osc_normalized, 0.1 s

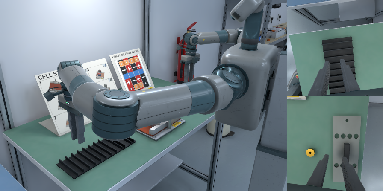R 451 -395 945, 0 1 -100, -26 -96 -1, 36. L 504 498 979, 0 0 -100, 99 -14 0, 28. Base. Camera -142 1063 1510, 49 -77 -40, -84 -54 1

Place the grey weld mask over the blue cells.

[-0.007, -0.027, -0.055, 0.002, 0.000, 0.031, 0.44, -0.001, -0.003, 0.002, 0.000, 0.000, 0.000, 0.57, 0.000, 0.000, 0.000]
